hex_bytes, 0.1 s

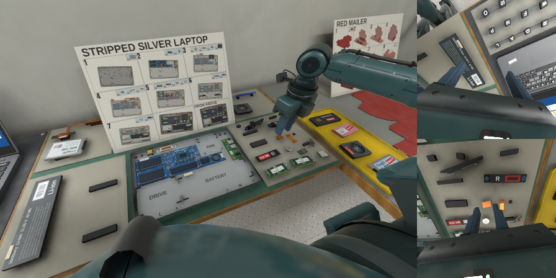R 238 354 388, 0 100 0, 86 0 50, 29. L -462 294 114, 0 100 0, -95 0 30, 92. Base. Head -20 46. Camera 404, 0 72 70, 100 0 0

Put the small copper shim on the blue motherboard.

7FF801834800800800BD2800800800800800800299800800800800800
